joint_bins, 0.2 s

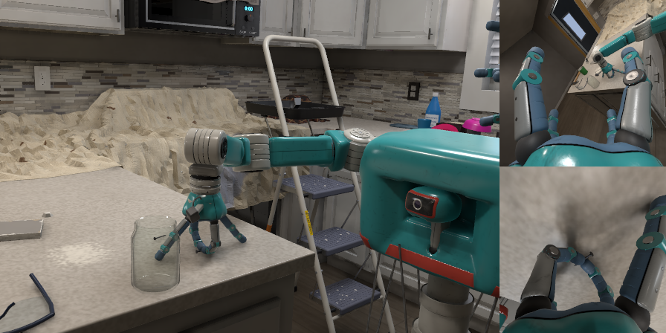R joints 87 38 -56 60 82 -103 132, 598 -208 -1, 0 0 -100, -6 -100 0, 0, tips 0 -6 111, 97 0 108, 0 5 111, -94 0 111. L joints 52 98 11 131 -65 37 -65, 336 185 367, 58 -81 -7, -81 -59 2, 126, tips 0 73 123, 73 0 123, 0 -73 123, -73 0 123. Torso joints 330. Camera 1111 541 372, -62 -75 -21, -77 63 4

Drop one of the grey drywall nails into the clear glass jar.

130 128 129 127 128 126 127 0 128 129 128 125 128 130 128 127 127 132 128 131 127 128 129 128 128 128 128 255 128 128 128 128 128 128 128 128 128 128 128 128 128
